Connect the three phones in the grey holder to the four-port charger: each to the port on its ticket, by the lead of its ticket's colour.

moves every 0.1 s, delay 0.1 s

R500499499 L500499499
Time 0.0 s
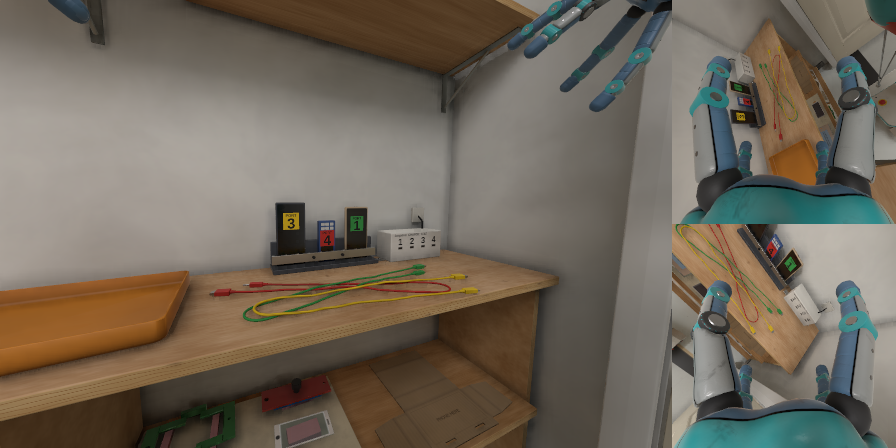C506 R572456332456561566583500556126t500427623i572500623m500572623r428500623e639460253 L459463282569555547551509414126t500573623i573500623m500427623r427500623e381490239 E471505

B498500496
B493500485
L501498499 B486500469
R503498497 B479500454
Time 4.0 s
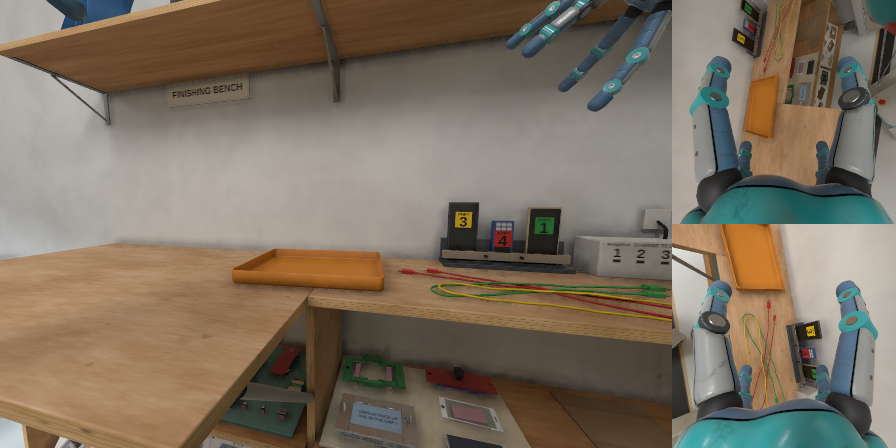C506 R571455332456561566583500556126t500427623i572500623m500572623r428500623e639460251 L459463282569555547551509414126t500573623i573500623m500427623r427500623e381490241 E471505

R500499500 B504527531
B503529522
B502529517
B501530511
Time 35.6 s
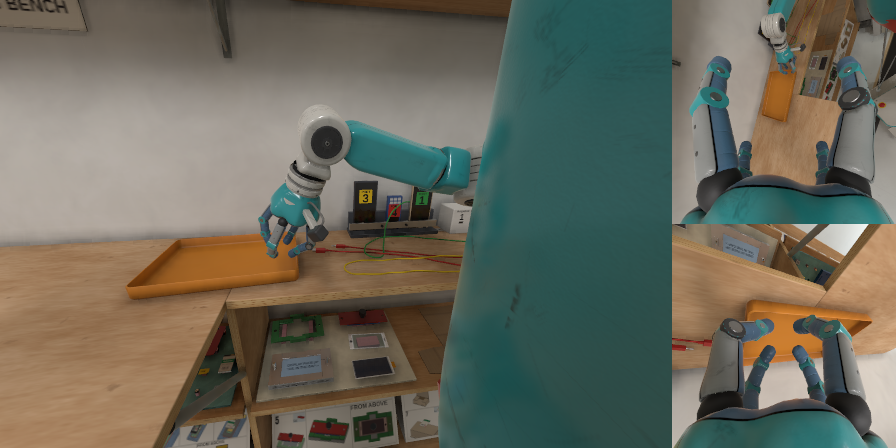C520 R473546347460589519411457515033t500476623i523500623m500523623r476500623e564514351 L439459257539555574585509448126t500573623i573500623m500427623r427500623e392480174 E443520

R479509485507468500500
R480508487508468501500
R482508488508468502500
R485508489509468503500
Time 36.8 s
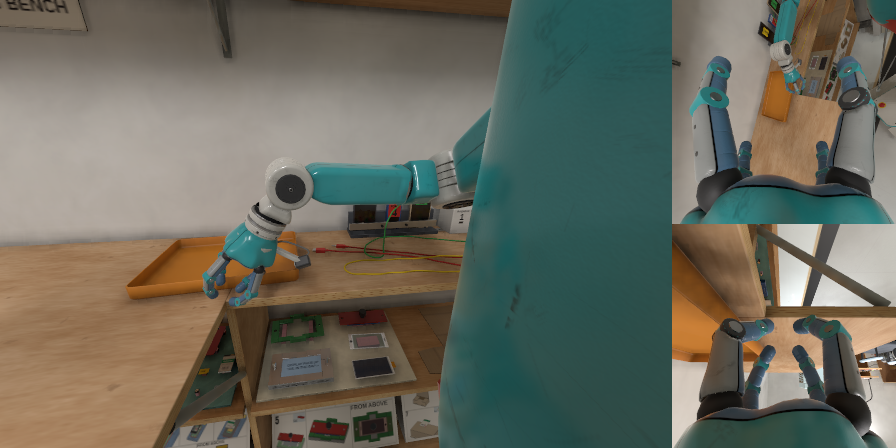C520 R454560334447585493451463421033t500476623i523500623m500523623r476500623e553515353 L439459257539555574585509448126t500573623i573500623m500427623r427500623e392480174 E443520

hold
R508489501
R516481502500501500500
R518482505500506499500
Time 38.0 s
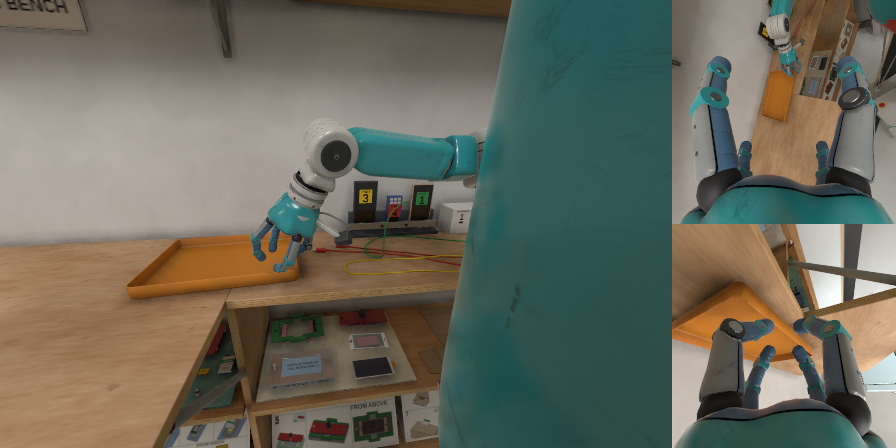C520 R474548344454588515418465454034t500476623i523500623m500523623r476500623e568506354 L439459257539555574585509448126t500573623i573500623m500427623r427500623e392480174 E443520

R527493520500518500500e523485497
R528493520500517500500e523484496
R528494521500517501500e524485494
R529495521501518502500e524484493
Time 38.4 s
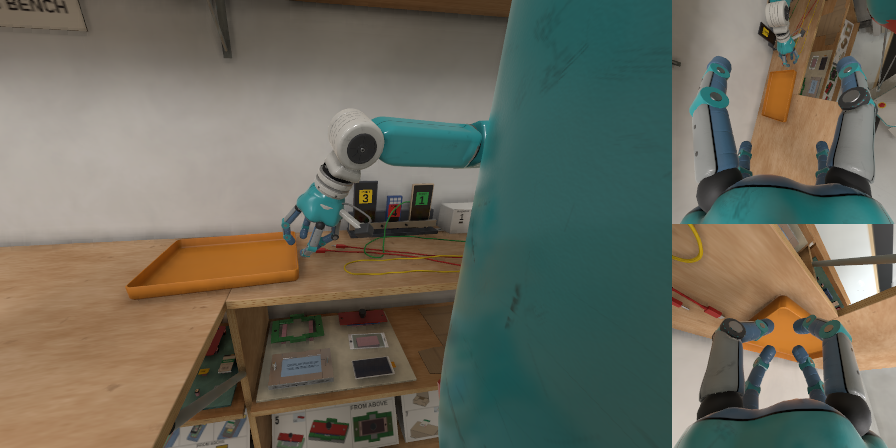C520 R486546354460588526409465478033t500476623i523500623m500523623r476500623e578500352 L439459257539555574585509448126t500573623i573500623m500427623r427500623e392480174 E443520

R530495522502518502500
R529495523502517502500
R529496524501517502500
R529497525502518503500
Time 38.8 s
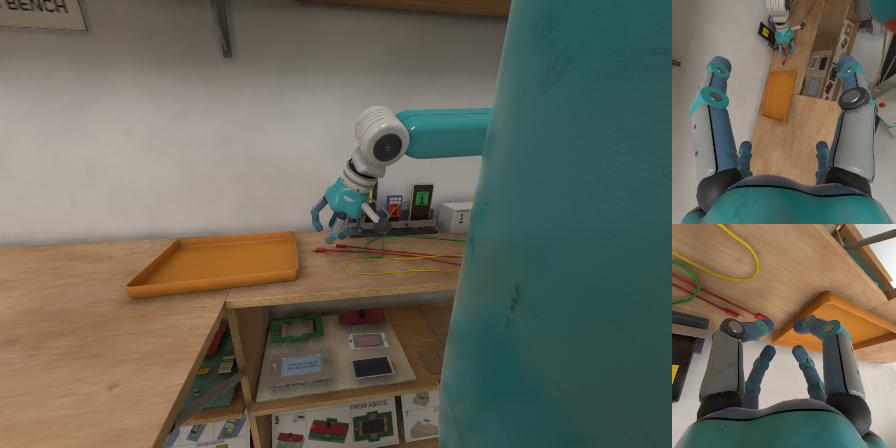C520 R499544364465586538408462502033t500476623i523500623m500523623r476500623e589493349 L439459257539555574585509448126t500573623i573500623m500427623r427500623e392480174 E443520

R529497524502518504500
R529498524502517504500
R528499525503517504500
R527499524503517505500
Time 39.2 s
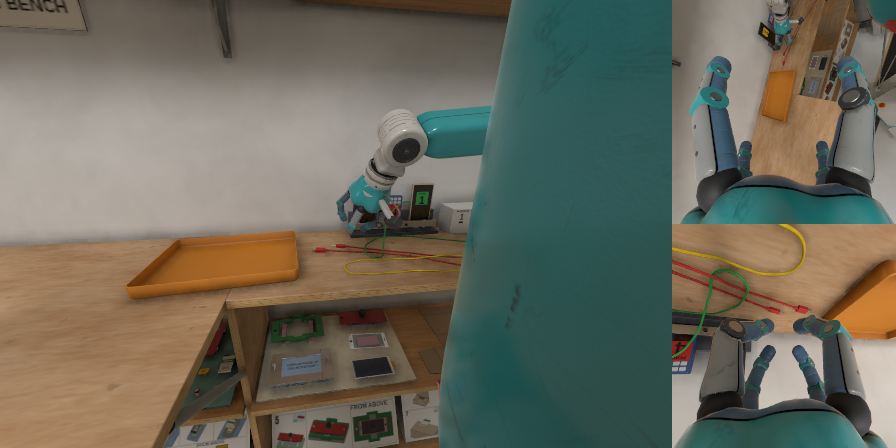C520 R512543375472583549414456525033t500476623i523500623m500523623r476500623e598490343 L439459257539555574585509448126t500573623i573500623m500427623r427500623e391480174 E443520

R527500524503517505500
R526500523504517506500
R524500523504517506500
R522502522504516506500
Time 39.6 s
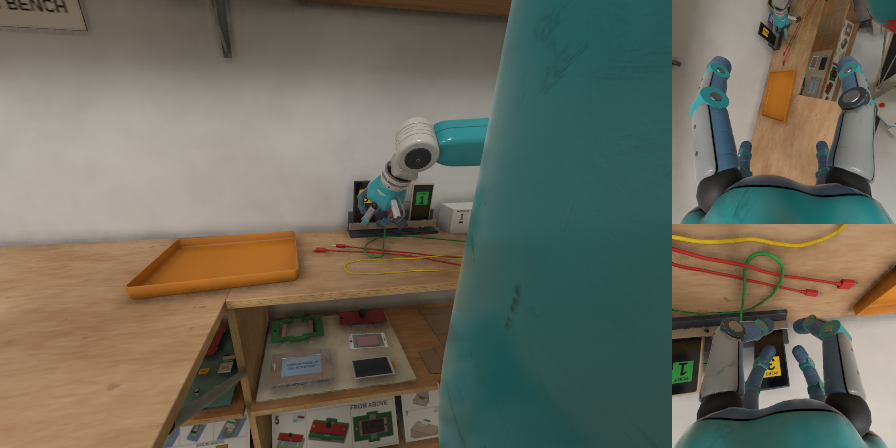C520 R523544386479578559427447544034t500476623i523500623m500523623r476500623e604495337 L439459257539555574585509448126t500573623i573500623m500427623r427500623e391480174 E443520

R521503521505516507500
R519502521505516507500
R518503520505516507500
R515504518505515508500
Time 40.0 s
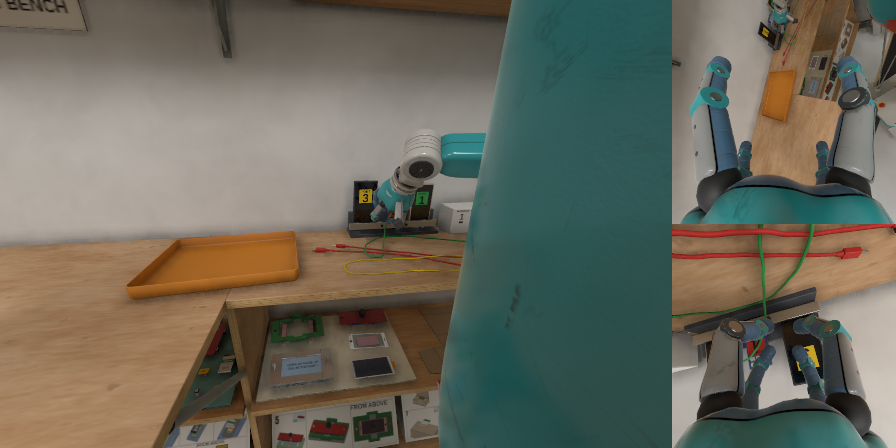C520 R532545396487572568445437556033t500476623i523500623m500523623r476500623e606502332 L439459257539555574585509448126t500573623i573500623m500427623r427500623e391480174 E443520

R512504516505514508500
R510504514505512507500
R508504512504509505500e497511496
R506505513503505503500e496505500
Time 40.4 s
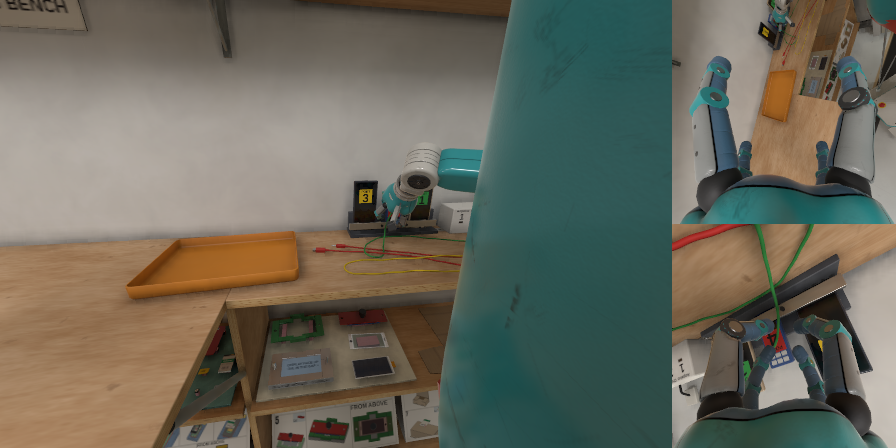C520 R537547403494566575465428560033t500476623i523500623m500523623r476500623e605511328 L439459257539555574585509448126t500573623i573500623m500427623r427500623e391480174 E443520

R505507514
R503505509
hold
hold
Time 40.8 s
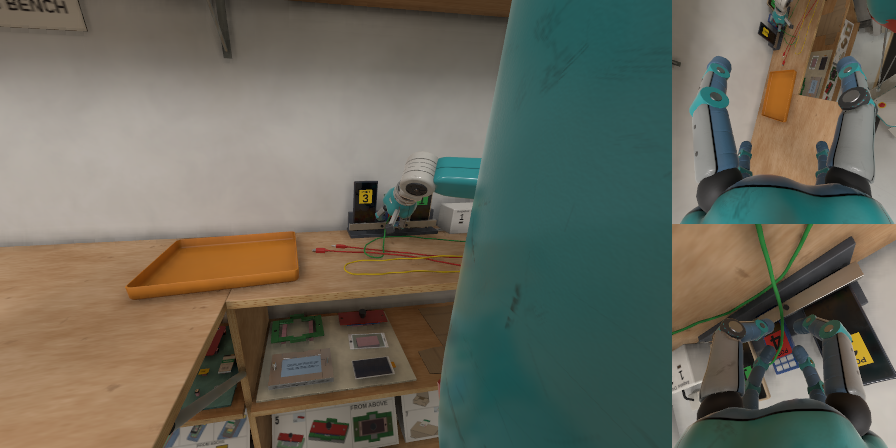C520 R539550408495564576468427560033t500476623i523500623m500523623r476500623e603513328 L439459257539555574585509448126t500573623i573500623m500427623r427500623e391480173 E443520

hold
hold
R500502503
R500506507499500500500
R501507509
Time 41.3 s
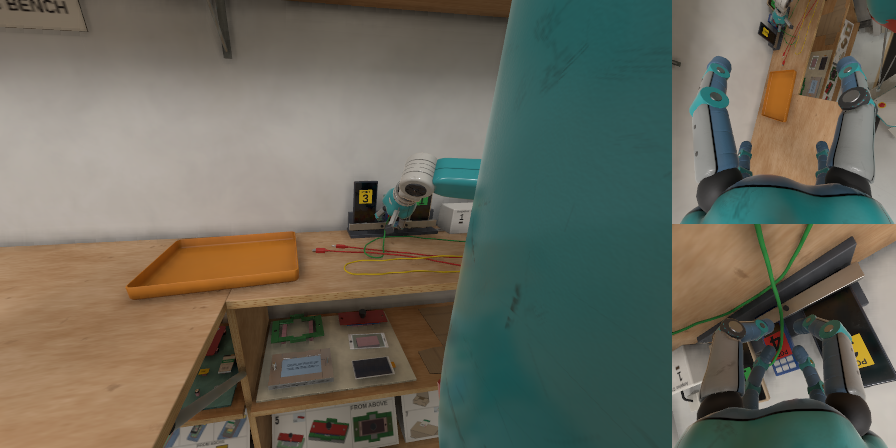C520 R539551409494564576467427560033t500476623i523500623m500523623r476500623e603513329 L439459257539555574585509448126t500573623i573500623m500427623r427500623e391480174 E443520

R501507509
R500505506
R500503503
hold
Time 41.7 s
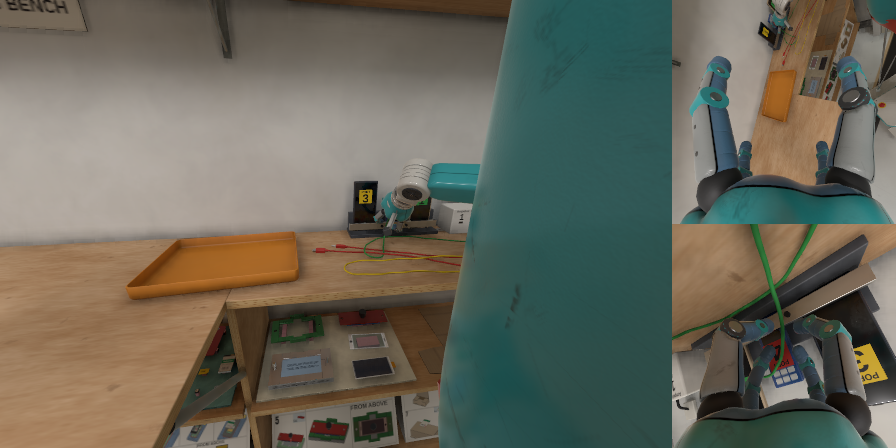C520 R539554412495565576467427560033t500476623i523500623m500523623r476500623e601514330 L439459257539555574585509448126t500573623i573500623m500427623r427500623e392480174 E443520

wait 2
Rt500507500i492500500m500492500r508500500
Rt500511500i489500500m500489500r512500500
Rt500511500i488500500m500488500r512500500
Rt500505500i498500499m500496499r505500499
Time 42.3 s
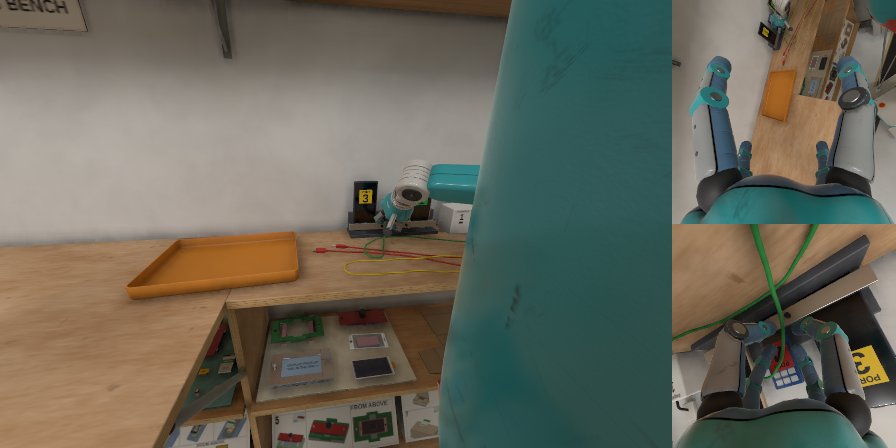C520 R539554413495565576467427560023t500482623i518500623m500519623r481500623e601514330 L439459257539555574585509448126t500573623i573500623m500427623r427500623e392480174 E443520

Rt500506497i489500495m500489495r511500495
Rt500502500i496500500m500497500r504500500
Rt500505498i492500497m500492497r508500497
Rt500513493i482500488m500481488r519500488
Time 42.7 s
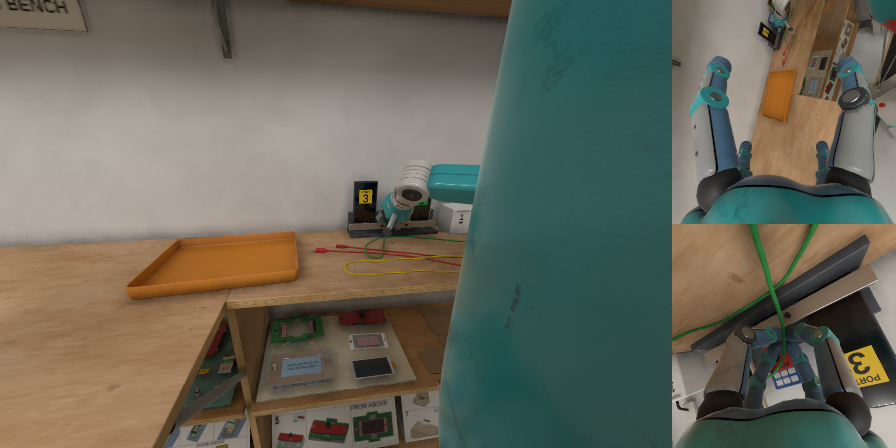C520 R539554413495565576467427560008t500489622i510500622m500511622r490500622e601514330 L439459257539555574585509448126t500573623i573500623m500427623r427500623e391480174 E443520

Rt500522485i470500476m500470476r531500475
Rt500518488i474500481m500474480r526500480
Rt500515490i477500483m500476483r524500482
Rt500514491i478500485m500478484r523500484
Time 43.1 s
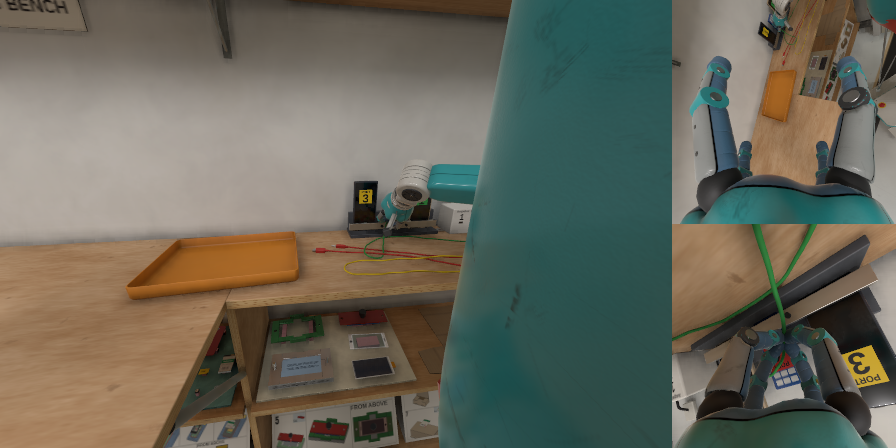C520 R539554413495565576467427560002t500493621i508500620m500508621r492500621e601514330 L439459257539555574585509448126t500573623i573500623m500427623r427500623e391480174 E443520

Rt500513491i479500485m500478485r522500484
Rt500513492i480500486m500479486r521500485
Rt500512492
R501497500i481500487m500480486r520500486
R501494498t500512493m500480487
R502489496t500511493i481500488r520500487
R503485494m500481487
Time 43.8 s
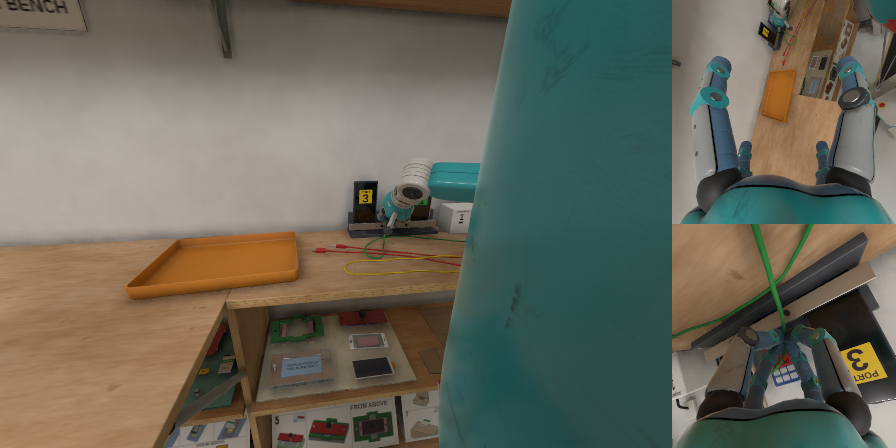C520 R539553412494565576467427560002t500493621i508500621m500508621r492500621e601514330 L439459257539555574585509448126t500573623i573500623m500427623r427500623e392480174 E443520

R503482493
R503478492i482500488m500481488r519500487
R503479492m500482488
R503481493i482500489r519500488
